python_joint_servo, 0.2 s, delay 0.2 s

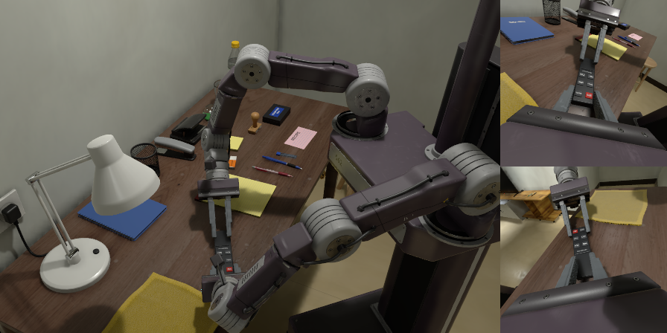R joints 26 74 89 66 57 20, 459 -156 35, 18 77 -62, 97 -23 0, 28. L joints -2 94 44 60 73 43, 483 -45 18, -20 -82 -54, -97 23 0, 43. Torso joints 672. Camera 679 677 918, -27 -75 -61, -94 33 1
right.servo_j([0.447, 1.289, 1.551, 1.148, 1.003, 0.352])
right.gripper.move(0.028)
left.servo_j([-0.039, 1.641, 0.775, 1.042, 1.271, 0.753])
left.gripper.move(0.043)
torso.move(0.672)

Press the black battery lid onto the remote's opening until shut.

right.servo_j([0.461, 1.206, 1.614, 1.115, 1.003, 0.380])
right.gripper.move(0.068)
left.servo_j([-0.038, 1.628, 0.799, 1.044, 1.265, 0.742])
left.gripper.move(0.062)
